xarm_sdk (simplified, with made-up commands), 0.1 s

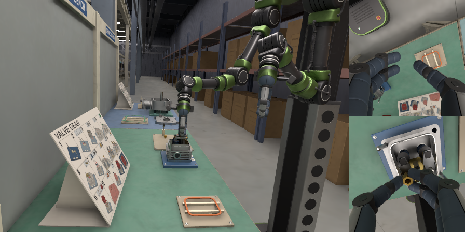R 567 52 151, -1 -1 -100, -18 -98 2, 5, tips 0 -13 146, 12 10 146, -12 9 146. L 359 382 319, 0 0 -100, 50 87 0, 20, tips 0 19 145, 12 -18 146, -12 -18 147. Base. Camera 756 1094 437, -14 -97 -19, -99 13 6
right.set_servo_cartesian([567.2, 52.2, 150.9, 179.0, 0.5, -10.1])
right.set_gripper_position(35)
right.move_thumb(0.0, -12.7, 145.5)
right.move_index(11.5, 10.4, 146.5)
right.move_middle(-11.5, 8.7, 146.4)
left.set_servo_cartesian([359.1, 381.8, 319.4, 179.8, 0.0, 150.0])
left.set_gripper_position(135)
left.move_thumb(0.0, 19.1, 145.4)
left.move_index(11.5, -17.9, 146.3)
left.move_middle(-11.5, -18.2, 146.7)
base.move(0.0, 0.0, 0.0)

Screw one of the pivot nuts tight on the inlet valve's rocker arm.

right.set_servo_cartesian([568.2, 51.9, 152.1, 179.9, 0.1, -43.6])
right.set_gripper_position(0)
right.move_thumb(0.0, -3.0, 141.8)
right.move_index(11.5, 3.9, 143.9)
right.move_middle(-11.5, 3.0, 143.6)
left.set_servo_cartesian([359.0, 381.6, 319.5, 179.7, 0.0, 150.0])
left.set_gripper_position(134)
left.move_thumb(0.0, 18.8, 145.6)
left.move_index(11.5, -17.5, 146.4)
left.move_middle(-11.5, -18.1, 146.7)
base.move(0.1, 0.0, 0.0)
